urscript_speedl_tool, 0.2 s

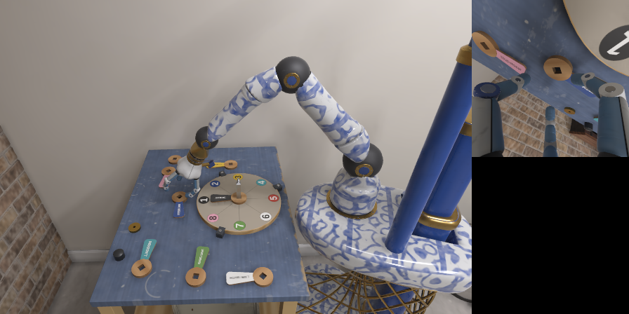R -225 720 838, -49 87 8, 5 12 -99, 72, tips 0 -43 146, 38 22 146, -38 22 147. Base. Camera 784, -1 58 82, 100 2 0

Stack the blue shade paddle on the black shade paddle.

speedl(in_tool([0.008, -0.006, 0.022, -0.09, 0.30, 0.00]), a=5)
rq_move(126)
set_thumb([0.000, 0.000, 0.000])
set_index([0.000, 0.000, 0.000])
set_middle([0.000, 0.000, 0.000])
set_base([0.000, 0.000, 0.00])
